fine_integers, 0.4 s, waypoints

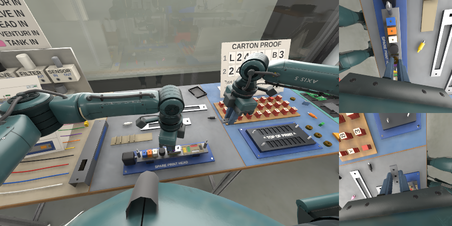R 419 -288 927, 0 0 -100, -100 -1 0, 17. L 360 -49 883, 0 0 -100, 95 -31 0, 11. Base. Head -8 45. Camera 109 -11 1302, 70 -10 -71, -14 -99 0
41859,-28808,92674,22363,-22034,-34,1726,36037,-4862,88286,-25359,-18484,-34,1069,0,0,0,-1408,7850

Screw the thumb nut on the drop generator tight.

41898,-28824,92624,22362,-22032,-44,0,36035,-4781,87785,-30764,-6280,-51,1069,9,6,-1,-1404,7849
